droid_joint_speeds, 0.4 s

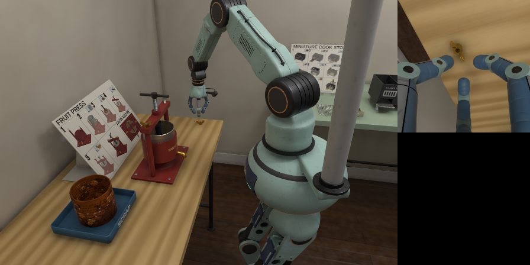R joints 61 50 90 6 39 -96, 266 -492 875, 1 1 -100, 87 50 1, 31, tips 0 -23 146, 20 11 146, -20 12 147. Torso joints 322. Base. Camera 291 763 1506, -2 -86 -51, -100 3 -2

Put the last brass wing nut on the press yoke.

[0.03, 0.07, -0.07, 0.00, 0.00, -0.03, 0.78, 0.000, 0.000, 0.000, 0.000, 0.000, 0.000, 0.000, 0.000, 0.000, 0.000, 0.000, 0.000, 0.000]
